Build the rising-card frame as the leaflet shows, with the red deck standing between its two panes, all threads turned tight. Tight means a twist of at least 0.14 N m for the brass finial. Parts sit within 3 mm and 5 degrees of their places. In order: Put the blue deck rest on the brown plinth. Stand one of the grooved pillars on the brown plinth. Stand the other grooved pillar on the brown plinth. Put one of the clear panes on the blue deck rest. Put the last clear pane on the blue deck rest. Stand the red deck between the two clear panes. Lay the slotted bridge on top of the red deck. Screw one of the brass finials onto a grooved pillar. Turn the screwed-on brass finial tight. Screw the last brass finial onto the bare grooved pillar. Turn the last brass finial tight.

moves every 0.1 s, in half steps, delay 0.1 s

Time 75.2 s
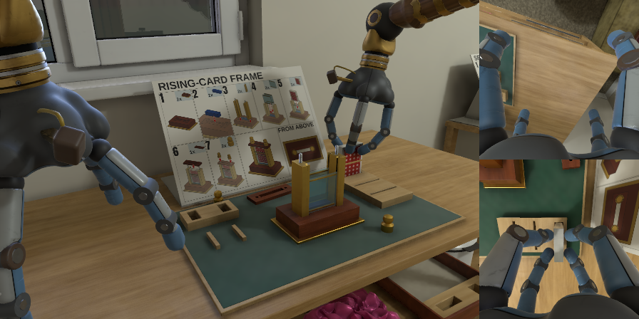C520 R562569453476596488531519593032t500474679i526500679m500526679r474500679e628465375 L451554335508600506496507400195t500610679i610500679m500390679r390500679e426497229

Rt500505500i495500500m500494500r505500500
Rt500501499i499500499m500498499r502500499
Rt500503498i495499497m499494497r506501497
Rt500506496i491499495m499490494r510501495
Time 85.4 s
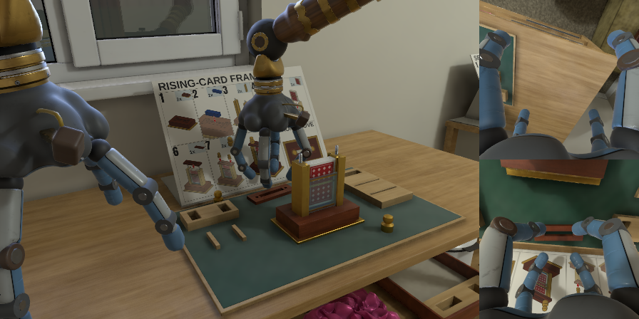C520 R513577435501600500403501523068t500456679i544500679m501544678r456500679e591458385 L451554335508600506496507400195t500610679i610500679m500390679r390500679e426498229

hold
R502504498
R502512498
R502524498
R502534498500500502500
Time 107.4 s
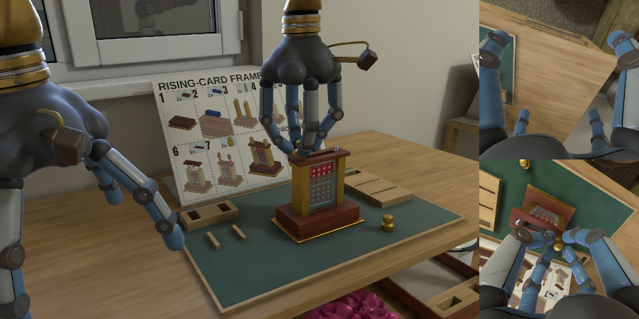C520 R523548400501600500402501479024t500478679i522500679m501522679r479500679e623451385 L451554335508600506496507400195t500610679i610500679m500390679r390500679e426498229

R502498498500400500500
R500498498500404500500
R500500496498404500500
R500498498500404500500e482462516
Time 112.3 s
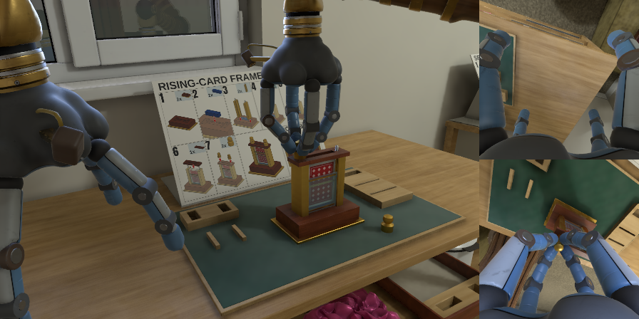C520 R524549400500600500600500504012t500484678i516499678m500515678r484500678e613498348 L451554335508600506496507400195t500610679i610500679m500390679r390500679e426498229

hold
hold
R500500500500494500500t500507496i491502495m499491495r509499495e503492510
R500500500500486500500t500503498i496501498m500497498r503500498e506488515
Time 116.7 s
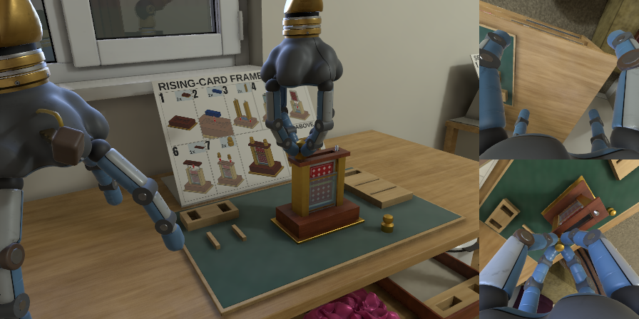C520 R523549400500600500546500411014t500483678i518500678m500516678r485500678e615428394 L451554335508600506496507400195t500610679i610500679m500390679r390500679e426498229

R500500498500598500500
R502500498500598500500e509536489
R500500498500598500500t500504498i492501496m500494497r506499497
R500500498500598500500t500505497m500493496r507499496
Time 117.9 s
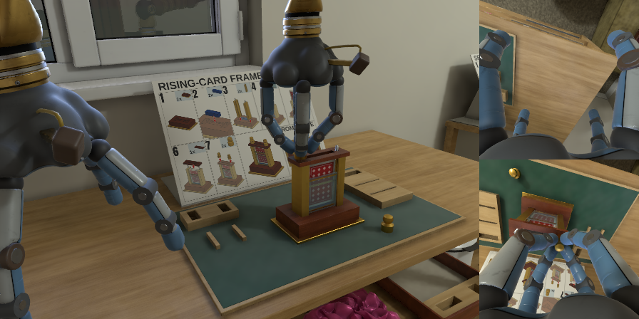C520 R524549400500600500402500520012t500484678i517500678m500516678r485500678e624454383 L451554335508600506496507400195t500610679i610500679m500390679r390500679e426498229

R500500498500604500500
R498500498500602500500e495550469
R498500498500602500500
R500500496500602498500
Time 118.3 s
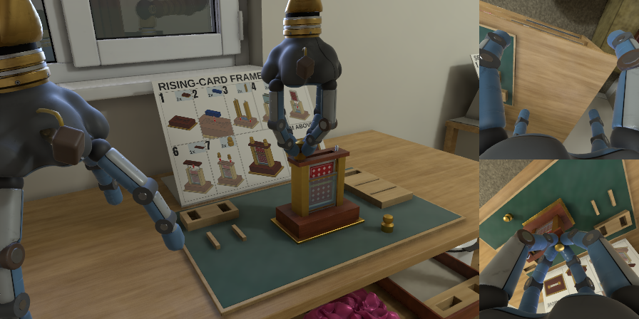C520 R523549400500600500446500584012t500484678i517500678m500516678r485500678e625465376 L451554335508600506496507400195t500610679i610500679m500390679r390500679e426498229

R500500498502604498500e488554464
R500500498502606500500
R500500498500606500500e484554460
R500500498500606500500
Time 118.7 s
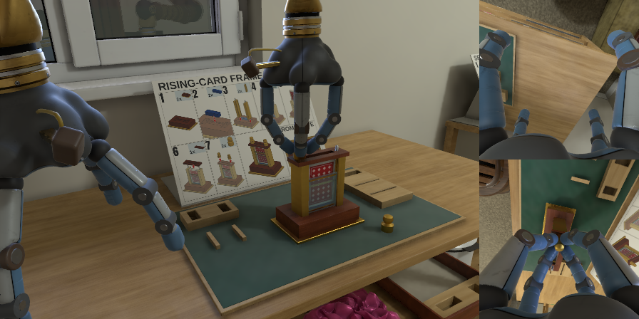C520 R524549400500600499523501597012t500484678i517500678m500516678r485500678e623477368 L451554335508600506496507400195t500610679i610500679m500390679r390500679e426498229

R498500498502608500500e473554455
R498500498502608498500
R500500498500608498500e467550454
R500500498500608500500
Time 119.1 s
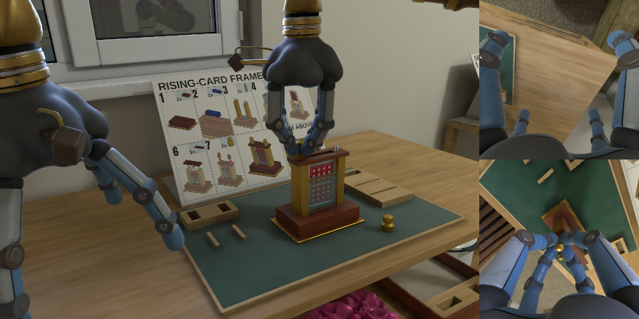C520 R524549400500600499587500549012t500484678i517500678m500516678r485500678e618490357 L451554335508600506496507400195t500610679i610500679m500390679r390500679e426498229

R498500498502602500500e465542456
R498500496502566498500
R500500498502524498500t500508495i488501493
hold
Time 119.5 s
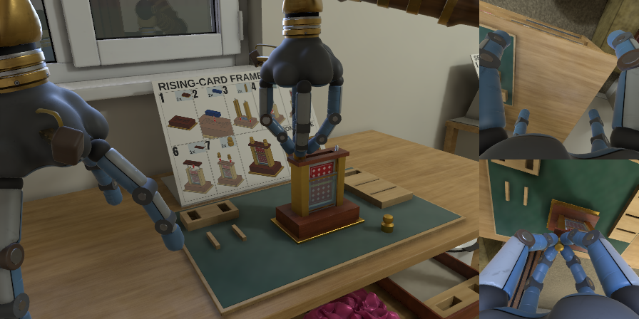C520 R523549399500600499600500491012t500484678i517500678m500516678r485500678e612498348 L451554335508599506496507400195t500610679i610500679m500390679r390500679e426498229

hold
R500498498500496500500t500506497i491500495m501492496r508499496
R500498498500486500500t500502499i496500498m500497498r503499498
R500500498500450500500t500499500i501500500m500501500r499500500e515476526
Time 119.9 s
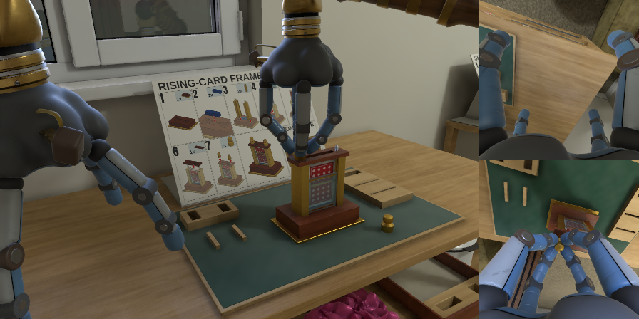C520 R524549399500600500600500493012t500484678i517500678m500516678r485500678e612498348 L451554335508600506496507400195t500610679i610500679m500390679r390500679e426498229

R500500498500412502500t500499500i501500500m500501500
R502500500500394502500t500498500i502500500m501502500r498501500e532450554
R502500500500392500500t500498500i503499500m501502500r498501500
R502500500500392500500m501502500r498501500e526444555
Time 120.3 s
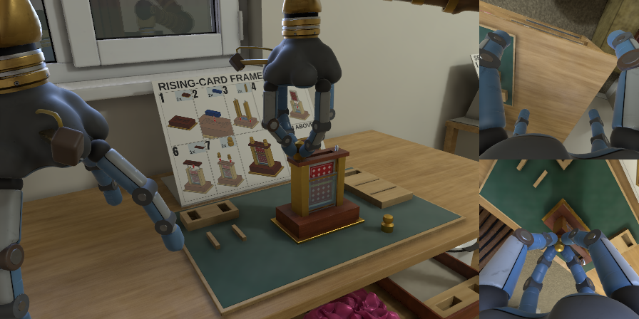C520 R524549400501600500583499555016t500482678i519501678m499518678r483499678e617491355 L451554335508599506496507400195t500610679i610500679m500390679r390500679e426498229

R500498498498392502500m501502500
R500496498498392502500r499500500e518442550
R500496498500392502500i499500500
R502498498500394500500e509440545
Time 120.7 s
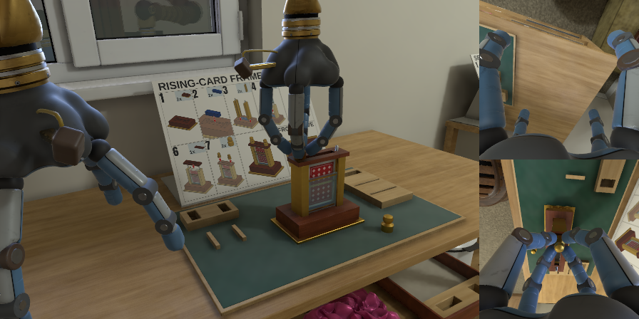C520 R523549400500600500516499599020t500481678i521500678m500520678r481500678e622479366 L451554335508599506496507400195t500610679i610500679m500390679r390500679e426498229

R500498498498396500500m500499500
R500496498498398500500r501500500e499444540
R500498498498398502500
R500498498498398502500r500501500e496446534
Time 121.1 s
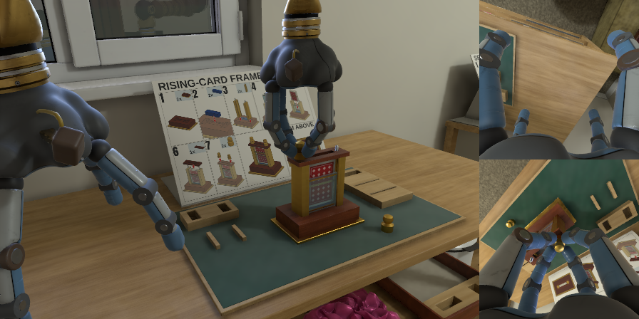C520 R524549400501600500440500580019t500481678i520500678m500519678r481499678e624467376 L451555335508600506496507400195t500610679i610500679m500390679r390500679e426498229

R500498498500398500500
R502498498500398500500
R500498498500398500500i501500500m500501500r499500500e489450529
R500496498500400500500
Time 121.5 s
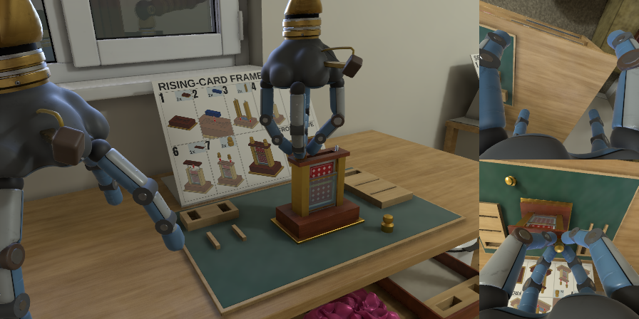C520 R524550400500600500401500514019t500481678i520500678m500519678r481500678e624455382 L451554335508600506496507400195t500610679i610500679m500390679r390500679e426498229

R500496498498402500500
R500498498498402500500e486458520
R500498498500402502500
R502498498500402500500e484458518
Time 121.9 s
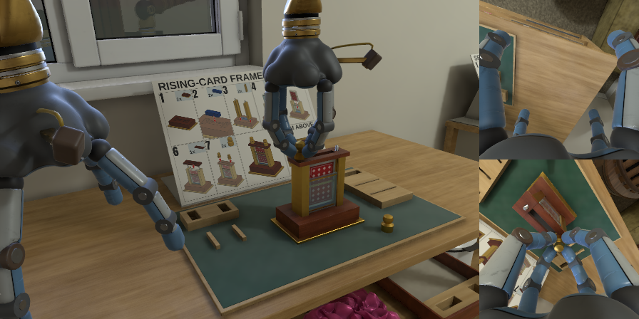C520 R523549400500600500419500442020t500481678i520500678m500520678r480500678e621445388 L451554335508600506496507400195t500610679i610500679m500390679r390500679e426498229

R502498498500402500500t500499500
R500498498500402500500r499500500
R500498496500402500500e478464516
R500496498500402500500t500499501i501500501m500501501
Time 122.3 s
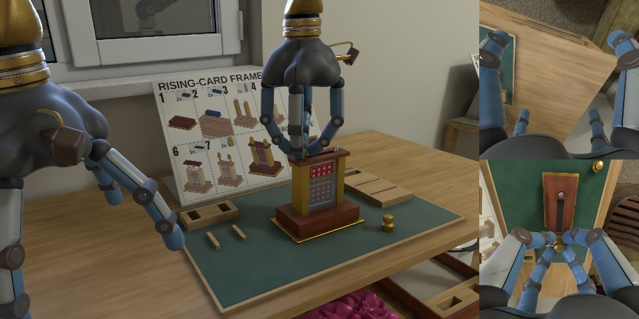C520 R524550400500600500480500402021t500480678i520500678m500520678r480500678e619436391 L451554335508600506496507400195t500610679i610500679m500390679r390500679e426497229

R500498498500402500500
R500498498500404502500m500501501e481472510
R502498498500430500500t500499500r499500500
R500498498500468500500
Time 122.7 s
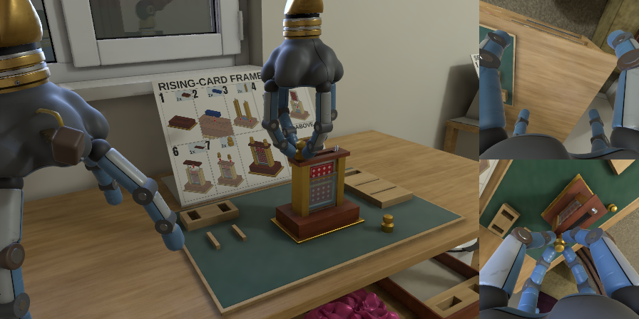C520 R523549400500600500550500413023t500479679i522500679m500521679r479500678e615428394 L451554335508600506496507400195t500610679i610500679m500390679r390500679e426498229

hold
hold
Rt500504500i496500500m500496500r503500500
Rt500505500i495500500m500495500r504500500
Rt500505500i494500500m500494500r504500500
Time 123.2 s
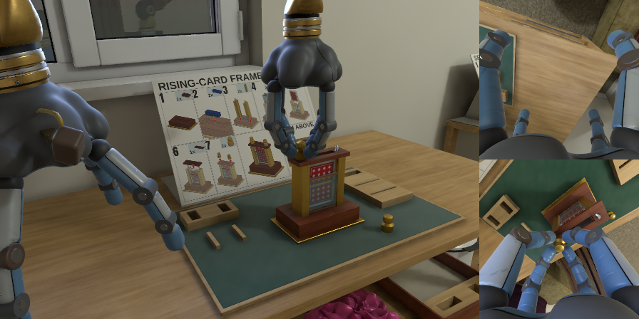C520 R523549400500600500556500417022t500479679i521500679m500521679r479500679e614427394 L451554335508600506496507400195t500610679i610500679m500390679r390500679e426498229

Rt500501500i499500499m500499499r505500500
Rt500502499i497500498m500497498r501500499
Rt500505497i492500496m500491496r506500497
R500498498500510500500t500506497i490500496m500490496r506500496
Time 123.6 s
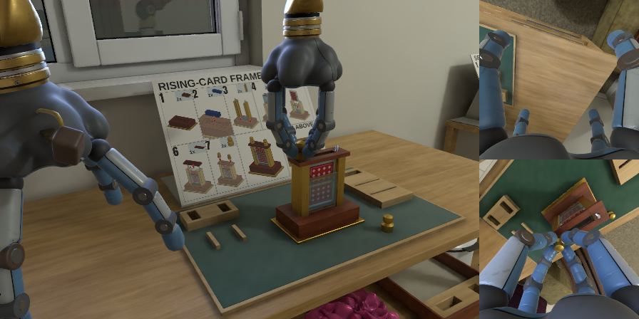C520 R523549400500600500556500417017t500482679i519500679m500519679r482500679e614427394 L451554335508600506496507400195t500610679i610500679m500390679r390500679e426498229

R500498498500546500500
R500500498500582500500r506500497e507528493
R500500498500596500500i494501497m500493496
R500500498500598500500r506499497
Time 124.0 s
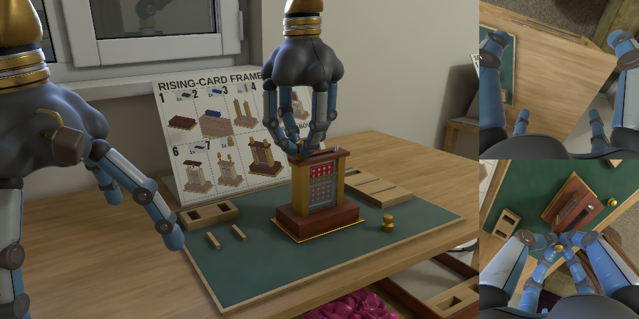C520 R524549400500600500526500404014t500483679i516499679m500516679r483500678e616430393 L451554335508600506496507400195t500610679i610500679m500390679r390500679e426498229

R500500498500600500500e512538487
R500500498500600500500
R500500498500598500500
R500500498500598500500e504540486
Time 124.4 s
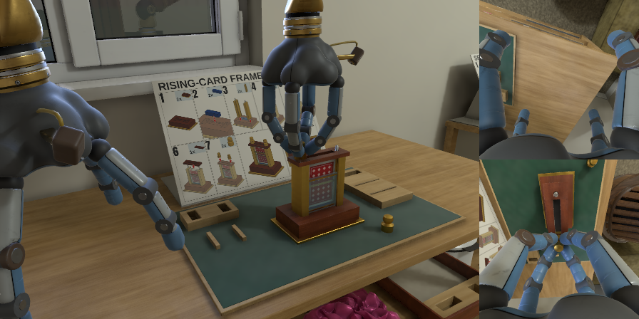C520 R524549400500600499453499412013t500483679i516499679m500516679r483500678e620438390 L451554335508600506496507400195t500610679i610500679m500390679r390500679e426497229

R498500498500598498500
R498500498500598498500t500506497i493502496m499492496r507499496
R500500498502598500500
R500500498502598500500e506546479
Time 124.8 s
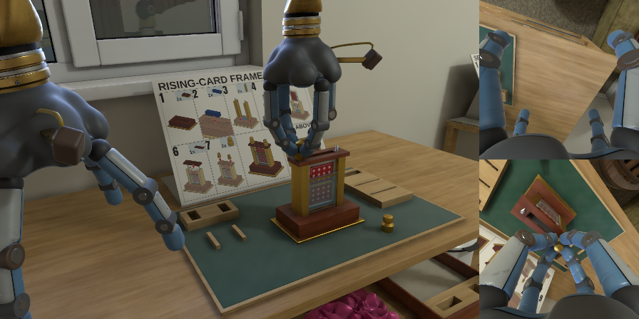C520 R523549400500600499405500468013t500483679i516499679m500516679r483500678e622447387 L451554335508600506496507400195t500610679i610500679m500390679r390500679e426498229

R500500498500598500500t500507496i491501495m499491495r509499495
R500500498500600500500i490501494m499489494r510499494e501548476
R500500496500602500500t500508496i489501494m500488494r511499494
R500500498502602500500
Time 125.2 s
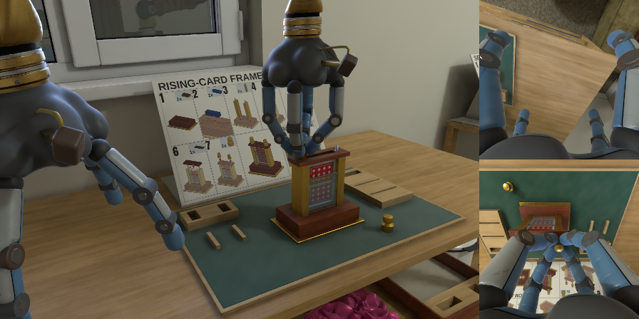C520 R524549400500600499409500542012t500484678i515500678m500516678r483500678e624457381 L451554335508600506496507400195t500610679i610500679m500390679r390500679e426498229

R500500498502602498500e493550469
R498500498500604498500
R498500498500604500500e490552467
R500500496500604500500
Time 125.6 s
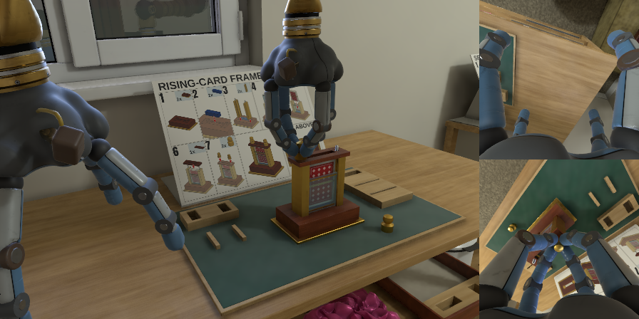C520 R523549400500600500466500594012t500484678i515499678m500516679r483500678e624469374 L451554335508600506496507400195t500610679i610500679m500390679r390500679e426497229

R500500498500606500500e484556460
R500500498500608500500
R500500496502608498500t500509495m499488493r512498493e477554455
R500500496502606498500
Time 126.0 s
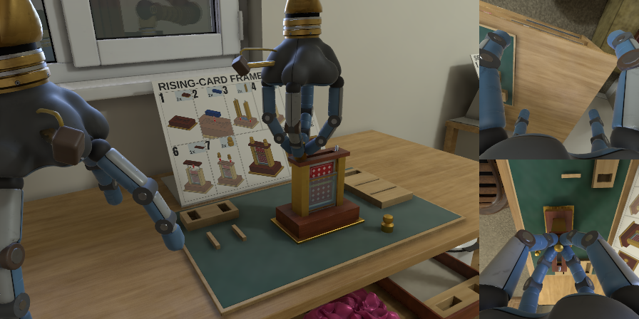C520 R524549400499600499545501589012t500484678i515499678m500516679r483500678e622482364 L451554335508600506496507400195t500610679i610500679m500390679r390500679e426498229

R498500496500606500500e469552454
R498500498500608500500
R500500498500608498500e461546453
R500500496502580498500
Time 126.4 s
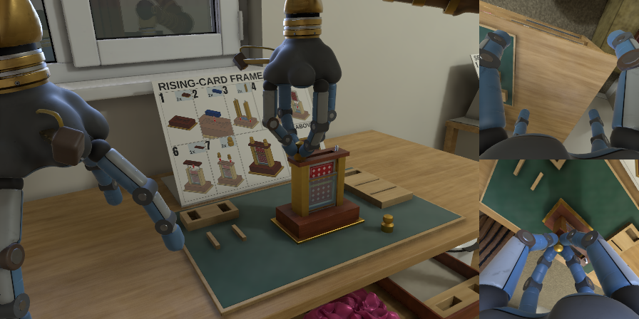C520 R524549400499600499596501528012t500484678i515499678m500515678r483500678e616494353 L451554335508600506496507400195t500610679i610500679m500390679r390500679e426498229

R498500496502534498500
hold
hold
Rt500508495i490501495m499489494r511499494
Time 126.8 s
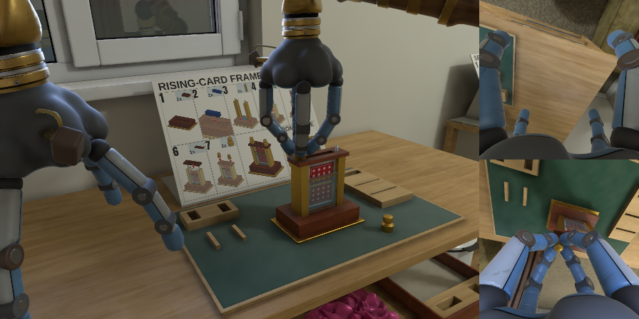C520 R523549399500600500600500492012t500484678i515499678m500515678r483500678e612498348 L451554335508599506496507400195t500610679i610500679m500390679r390500679e426498229

R500500498500496502500t500504498i495500498m500495498r505500498
R500500498500488502500t500499500i501500500m501500500r499500500
R500500498500452500500m500501500e517476530
R500500498500414500500t500499500i502500500m500502500r498500500
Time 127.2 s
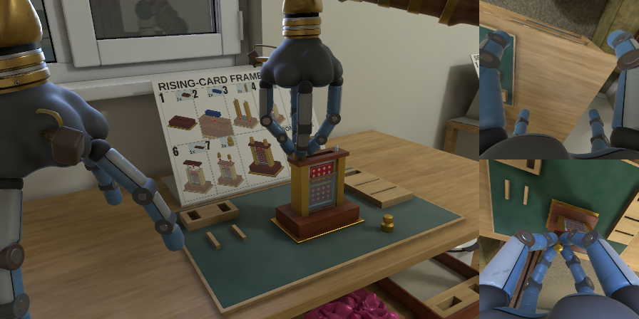C520 R523549399500600500600500500014t500483679i516500678m500516679r482500678e613498348 L451554335508599506496507400195t500610679i610500679m500390679r390500679e426498229

R502500500500398500500t500498500i502500500m500502500r498500500e530450554
R500500498500396502500t500497500i503499500m501503500r497500500
R502500498498396502500m501503500e522446551
R500498498498398500500
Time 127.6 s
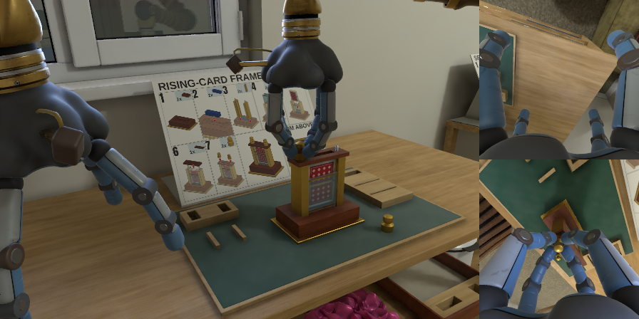C520 R523550399500600500572500569020t500480679i519500678m499519679r480499678e619488358 L451555335508599506496507400195t500610679i610500679m500390679r390500679e426498229

R500496498500398500500r501500500e514442550
R500496498500398502500
R502496500498398502500i501501500e509442543
R500498498498398500500
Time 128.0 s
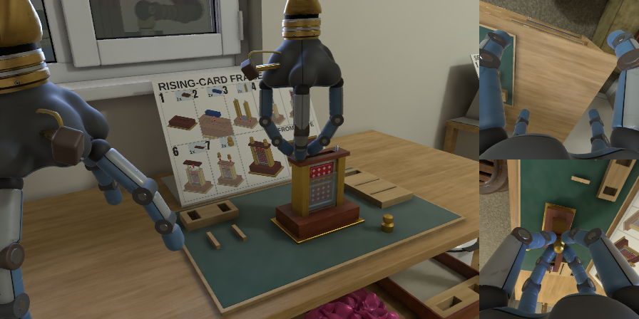C520 R523550400500600501502499600022t500479679i520499678m500521679r480499678e623476369 L451554335508599506496507400195t500610679i610500679m500390679r390500679e426498229

R500498498500398500500e499444540
R500498498498398502500
R502496498498398502500m500501500r499501500
R500498498500398500500i501500500e492446533
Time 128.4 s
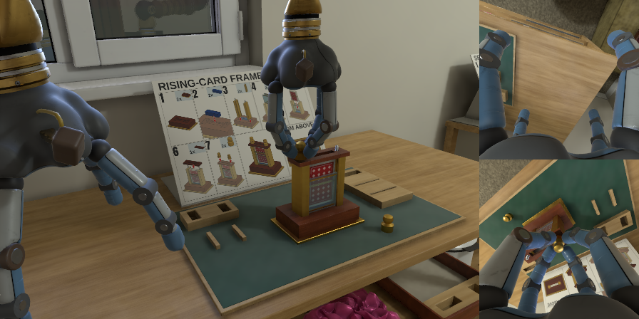C520 R523550400500600500430500572022t500479679i520500678m500521679r480499678e624464377 L451554335508600506496507400195t500610679i610500679m500390679r390500679e426498229

R500498498500398500500t500499500
R500498498500398500500
R500498498500400500500e487452527
R502498498500400500500r499500501
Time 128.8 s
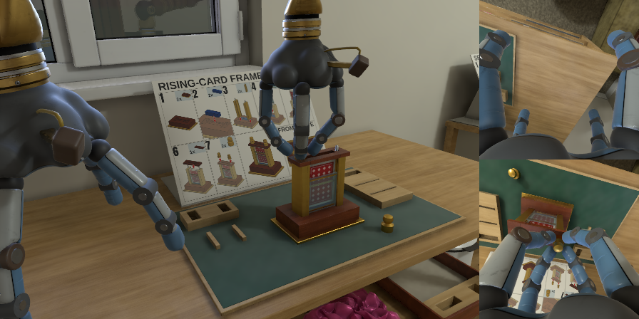C520 R523550399500600500400500502023t500478679i521500678m500521679r479500678e623453383 L451554335508600506496507400195t500610679i610500679m500390679r390500679e426497229

R502496498498402500500
R500496498498404500500e484460520
R500498498500402500500
R500498498500402500500e484462516
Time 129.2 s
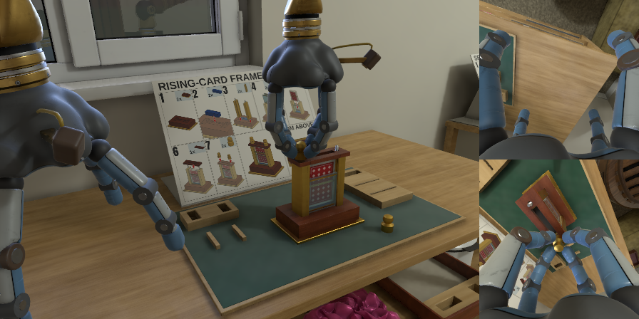C520 R524550400500600500426500433023t500478679i521500678m500521679r478500679e621443388 L451554335508600506496507400195t500610679i610500679m500390679r390500679e426498229

R500498498500402502500
R500498498500402500500e482464514
R500498498500404500500
R500498498500404500500e476466513
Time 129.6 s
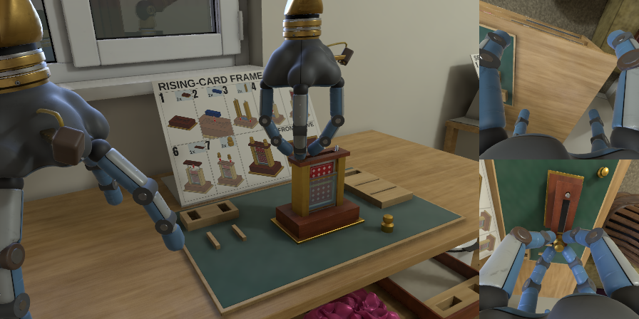C520 R523550400500600500492500400024t500478679i521500678m500521679r478500679e618434392 L451554335508600506496507400195t500610679i610500679m500390679r390500679e426498229

R502498498500402500500
R502496498500402500500
R500496498500402500500e483472508
R500498498500404500500
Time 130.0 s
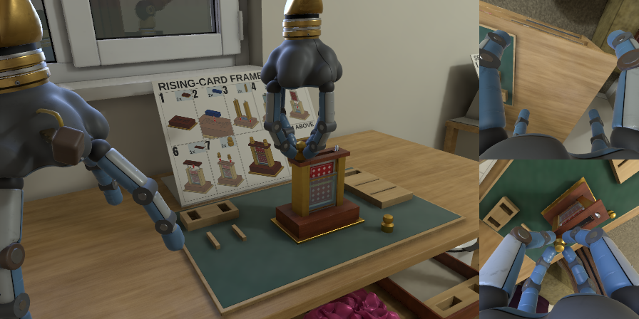C520 R524550400500600500562500422024t500478679i521500678m500521679r478500679e614427394 L451554335508600506496507400195t500610679i610500679m500390679r390500679e426498229

R500498498500418500500e483480506
R500498498500456500500
hold
hold
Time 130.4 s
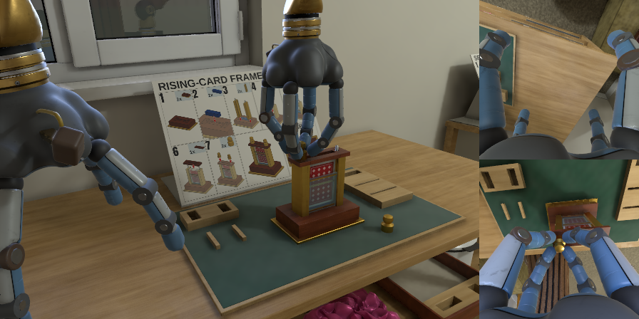C520 R523550400500600500591500459024t500478679i521500678m500521679r478500679e611422395 L451554335508600506496507400195t500610679i610500679m500390679r390500679e426498229

Rt500501500i499500500m500499500r502500500
Rt500505500i496500500m500496500r505500500
Rr505500500
Rt500505500i496500500m500495500r506500500
Rt500501500i499500500m500499500r501500499
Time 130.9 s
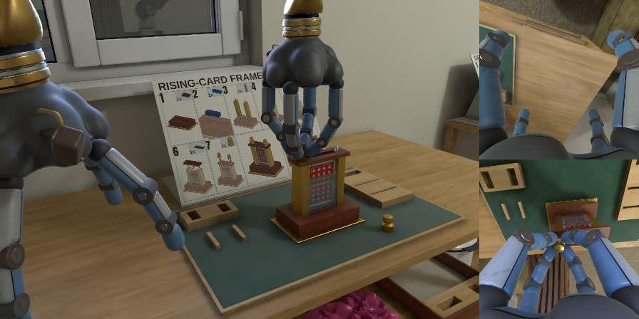C520 R523549400500600500591500458017t500482679i519500679m500519679r482500679e611422395 L451554335508600506496507400195t500610679i610500679m500390679r390500679e426498229

Rt500505497i493500496m500492496r508500495
R500500498500502500500m500492495
R500500498500534500500t500506497i492500496m500491495r508500496
R500500498500574500500i493500497m500492496r507500497e509522495
R500500498500594500500
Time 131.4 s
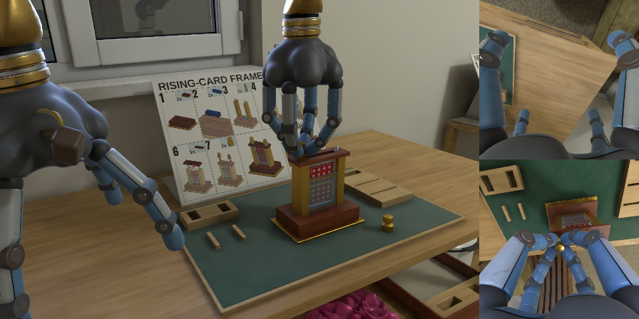C520 R523549400500600500586500449013t500484678i517500678m500517678r484500678e612423395 L451554335508600506496507400195t500610679i610500679m500390679r390500679e426498229

R500500498500598500500r507499497e509530493
R500500498500598500500t500506497i491501496m499491496r508499496
R500500496502598500500i490501495m499490495r509499496
R500500496502598500500t500507496i489501494m499489494r511499495e511536489
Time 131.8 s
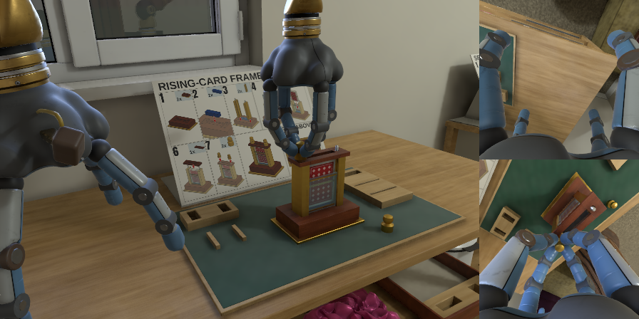C520 R523549400500600499530499405013t500484678i517500678m500517678r484501678e615429393 L451554335508600506496507400195t500610679i610500679m500390679r390500679e426498229

R502500498500598500500t500508496i488501494m499488494r512499494
R500500498500598500500t500509495i487501493m499487493r513499493
R500500498500598500500t500510495i486501492m499486492r514499492e508538487
R500500496500598500500t500510494i485501491m499485491r515499491
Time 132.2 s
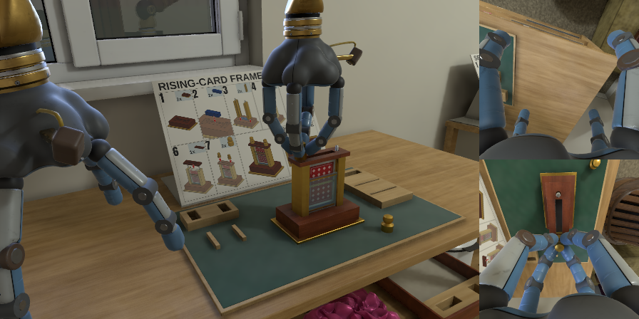C520 R523549400500600500457500410012t500485678i516500678m500516678r485500678e619437391 L451554335508599506496507400195t500610679i610500679m500390679r390500679e426498229

R500500496500598500500t500511494i484501491m499484491r516499491
R498500498500598500500t500512493i483501490m500483490r517499490e504542484
R500500498500598500500i482501489m500482489r518499489
R500500496500598498500t500513492i480501488m499481488r519499488
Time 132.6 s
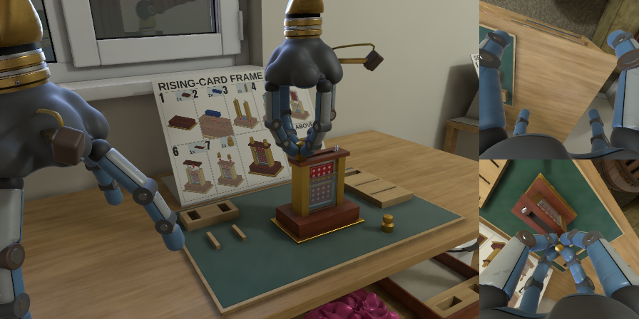C520 R524549400500600500407500464011t500485678i516500678m500516678r485500678e622446387 L451554335508600506496507400195t500610679i610500679m500390679r390500679e426498229

R498500496500600500500t500514492m499480488r520499488e501546478
R498500498500602500500i478502487m499479487r521499488
R500500498500602500500t500515491i477502486m499478486r522499487
R500500498500602500500t500516490i476502485m499477485r523499486e499552472
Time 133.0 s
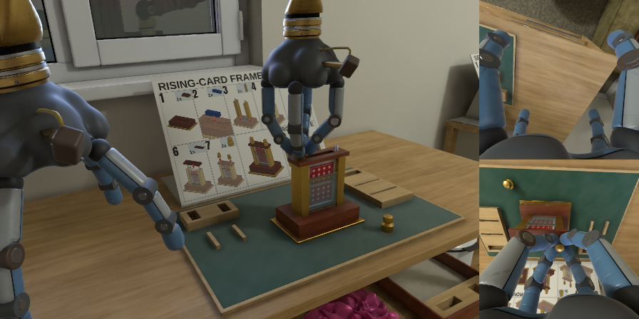C520 R524550400500600500408500539011t500485678i516500678m500516678r485500678e624456382 L451554335508600506496507400195t500610679i610500679m500390679r390500679e426498229

R500500498500602500500i475501484m499476485r524499485
R498500498500602500500t500517490i474501483m499475484r525499484e493552469
R498500498500604500500t500518489i473501482m499474483r526499483
R498500498500606500500e488554462
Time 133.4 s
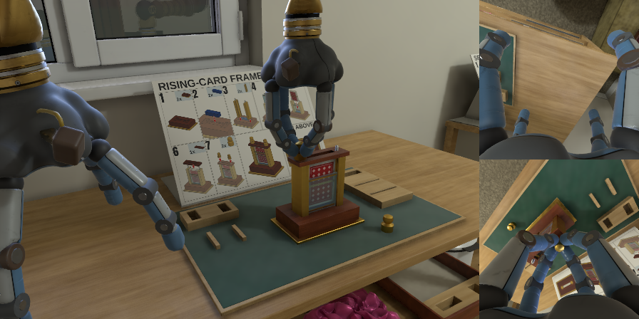C520 R524550400500600500462500593011t500485678i516500678m500516678r485500678e624468375 L451554335508600506496507400195t500610679i610500679m500390679r390500679e426498229

R500500498502606500500
R500500498502608500500e483556458
R498500498500608500500
R498500498500608500500e473556455
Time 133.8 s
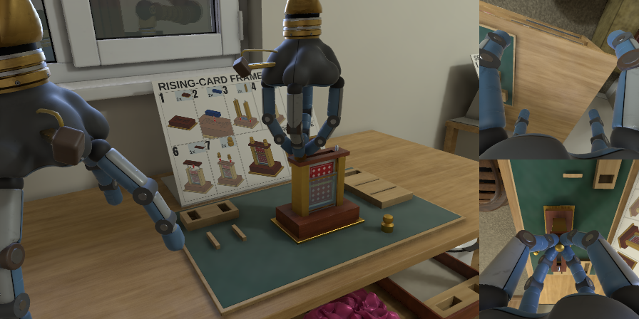C520 R524550400500600500542500591010t500485678i516500678m500516678r485500678e622480365 L451554335508600506496507400195t500610679i610500679m500390679r390500679e426498229

R498500498502598500500
R498500498502558500500
hold
R500500498i473503482r525497483
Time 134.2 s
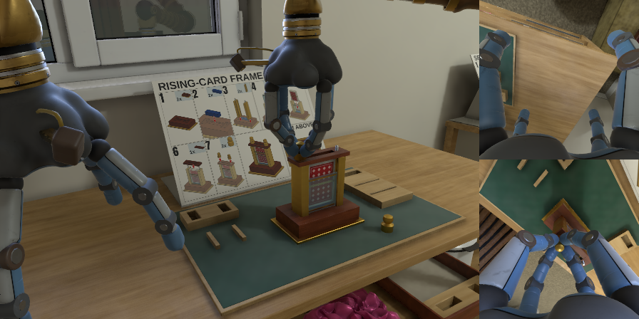C520 R524550400500600499589500546010t500486678i516499678m501516678r486501678e618490356 L451554335508599506496507400195t500610679i610500679m500390679r390500679e426498229

hold
hold
R498500498500528500500e491508493
R498500498500550500500
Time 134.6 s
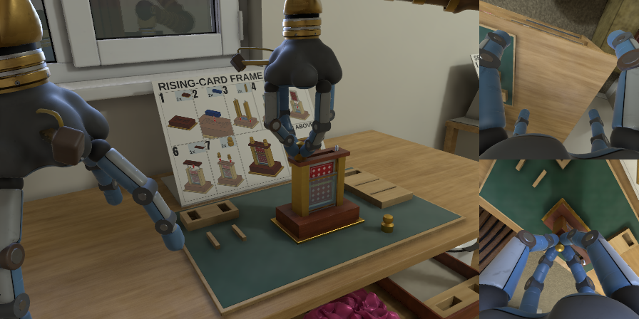C520 R524550400500600500589500545010t500486678i516499678m501516678r486501678e618490356 L451554335508600506496507400195t500610679i610500679m500390679r390500679e426498229

R500500498500536500500
R500500498t501518489i473505482m497474483r525496484
hold
hold
